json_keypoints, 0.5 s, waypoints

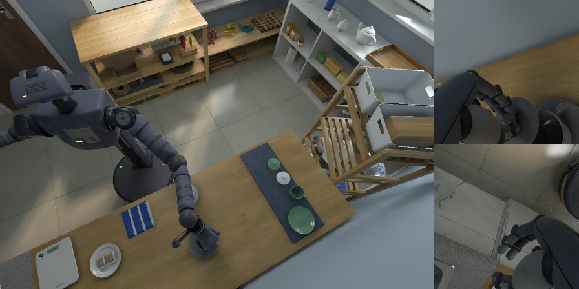R 357 -513 203, 94 14 -32, -32 -5 -95, 24, tips 15 28 124, 24 67 126, 6 66 126, -10 41 66, -22 39 59. L 644 560 138, 0 0 -100, -68 -73 0, 10, tips 15 -34 125, 21 -59 126, 4 -60 126, -13 -53 122, -28 -55 109. Base. Camera 683 589 1201, -45 6 -89, 11 99 1
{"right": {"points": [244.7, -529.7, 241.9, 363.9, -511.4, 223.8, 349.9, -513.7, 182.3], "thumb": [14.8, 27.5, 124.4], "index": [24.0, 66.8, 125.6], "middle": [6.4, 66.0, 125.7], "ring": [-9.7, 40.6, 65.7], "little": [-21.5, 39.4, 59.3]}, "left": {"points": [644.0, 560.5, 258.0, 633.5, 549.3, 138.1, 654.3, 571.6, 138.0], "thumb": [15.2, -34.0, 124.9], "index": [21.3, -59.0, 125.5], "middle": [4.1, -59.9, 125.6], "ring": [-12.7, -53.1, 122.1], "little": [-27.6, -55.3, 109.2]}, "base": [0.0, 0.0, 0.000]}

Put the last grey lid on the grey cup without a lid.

{"right": {"points": [244.5, -530.2, 241.7, 363.7, -511.9, 223.6, 349.7, -514.1, 182.1], "thumb": [14.8, 27.9, 123.9], "index": [24.0, 67.2, 125.2], "ring": [-9.8, 40.6, 65.8], "little": [-21.2, 39.3, 58.7]}, "left": {"points": [646.0, 532.9, 222.8, 639.5, 526.1, 102.8, 653.0, 540.9, 102.9], "thumb": [17.2, -48.1, 120.7], "index": [20.4, -49.7, 122.4], "middle": [3.9, -55.4, 123.9], "ring": [-12.7, -52.9, 122.0], "little": [-27.5, -55.2, 109.3]}}
